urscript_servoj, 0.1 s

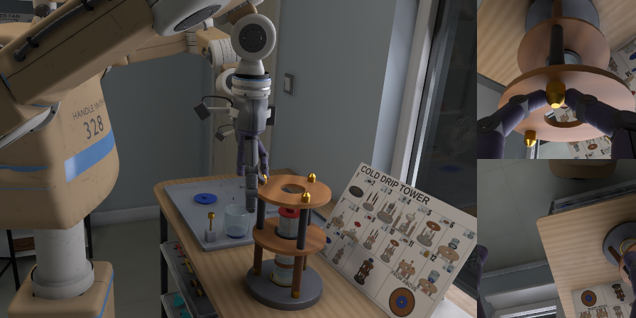R joints 125 22 -103 104 -84 31 80, 365 -184 410, 0 0 -100, 0 100 0, 126, tips 0 -74 146, 0 74 147. L joints 103 28 -102 109 -64 -10 52, 451 139 299, 35 -21 -91, 48 88 -2, 13, tips 0 14 145, 0 -15 146. Torso joints 662. Base. Camera 274 -857 687, 11 94 -33, 99 -10 5
servoj([2.1849, 0.3884, -1.7935, 1.8110, -1.4576, 0.5498, 1.3905]) # right
rq_move(0) # right
set_thumb([0.000, -0.074, 0.146]) # right
set_index([0.000, 0.074, 0.147]) # right
servoj([1.8009, 0.4932, -1.7889, 1.9032, -1.1240, -0.1694, 0.9022]) # left
rq_move(230) # left
set_thumb([0.000, 0.014, 0.145]) # left
set_index([0.000, -0.015, 0.146]) # left
set_torso([0.662])
set_base([0.000, 0.000, 0.0000])

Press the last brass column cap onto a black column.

servoj([1.8154, 0.4943, -1.7802, 1.9098, -1.1362, -0.1555, 0.9120]) # left
rq_move(255) # left
set_thumb([0.000, -0.011, 0.131]) # left
set_index([0.000, 0.021, 0.124]) # left
